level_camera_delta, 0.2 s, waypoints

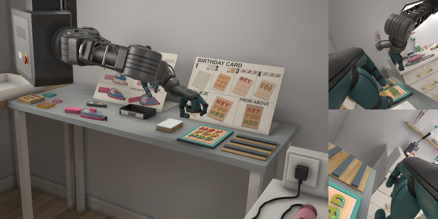R 131 465 1403, 25 95 -18, 77 -31 -55, 29, tips 16 16 107, 16 78 108, 6 43 74, -10 40 66. L -36 433 1647, 28 74 -62, -60 64 49, 12, tips 15 -28 125, 15 -66 126, 6 -44 74, -10 -40 66. Base. Camera 1435, 1 30 96, 100 -3 0

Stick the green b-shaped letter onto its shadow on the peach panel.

done
